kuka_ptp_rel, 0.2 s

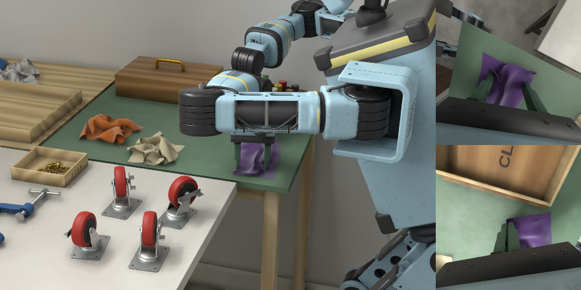R joints 114 33 -99 112 85 -81 -32, 441 -114 883, 0 0 -100, -93 -37 0, 2. L joints 114 23 -103 121 83 -79 25, 363 54 874, 0 0 -100, 96 29 0, 62. Torso joints 421. Base. Camera -161 1634 1748, 33 -84 -44, -93 -37 1

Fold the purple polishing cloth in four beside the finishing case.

R: PTP_REL {A1 -0.04, A2 1.01, A3 0.11, A4 0.04, A5 -0.04, A6 -0.01, A7 0.99}
R: GRIP(3.4)
L: PTP_REL {A1 -0.02, A2 0.02, A3 0.05, A4 -0.08, A5 0.02, A6 0.09, A7 -0.09}
L: GRIP(59.4)
